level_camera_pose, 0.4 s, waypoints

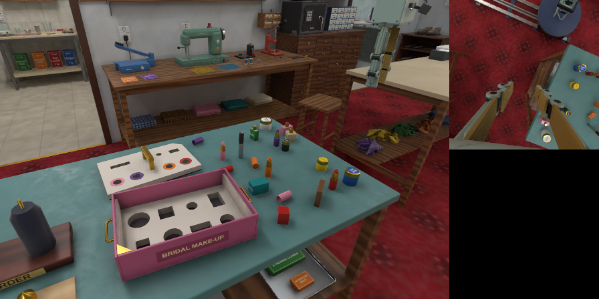R 505 236 878, 2 100 -1, -73 0 -68, 61. Camera 478, 0 50 86, 100 0 0
R626559469502600499427500432061

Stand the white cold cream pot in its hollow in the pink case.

R593573481500600500442500418061
